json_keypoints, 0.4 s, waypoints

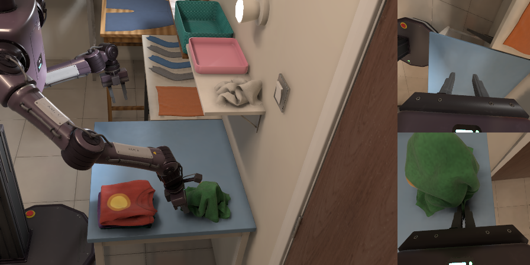R 613 -270 30, 35 0 -94, 0 -100 0, 5. L 380 242 162, 20 -20 -96, 96 21 16, 41. Base. Camera 409 -1249 1203, 17 76 -63, 99 -14 9
{"right": {"points": [571.0, -270.4, 142.9, 613.1, -257.7, 30.5, 613.1, -283.0, 30.5]}, "left": {"points": [355.6, 266.6, 277.2, 409.4, 248.8, 167.1, 350.5, 235.9, 157.4]}, "base": [0.0, 0.0, 0.000]}

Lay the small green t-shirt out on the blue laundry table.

{"right": {"points": [526.8, -269.4, 295.9, 583.9, -255.8, 190.4, 583.9, -282.4, 190.3]}, "left": {"points": [355.4, 266.4, 277.3, 409.3, 248.6, 167.2, 350.3, 235.8, 157.4]}, "base": [0.0, -0.1, 0.000]}
